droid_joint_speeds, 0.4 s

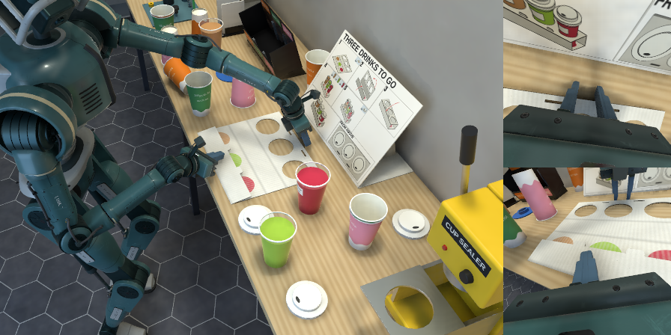R joints 2 10 -39 108 -155 39 -17, 418 69 871, 57 72 -40, 79 -62 1, 0. L joints 71 9 -79 35 -123 67 53, 682 169 865, 32 12 -94, 38 -93 1, 30. Torso joints 437. Base. Camera 578 -1022 1927, -4 70 -71, 100 5 0

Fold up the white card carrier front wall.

[0.00, 0.00, 0.00, 0.01, -0.01, 0.00, 0.00, 1.00, -0.02, 0.12, -0.02, 0.27, -0.03, 0.07, 0.14, 0.72, 0.000, 0.000, 0.000, 0.000]
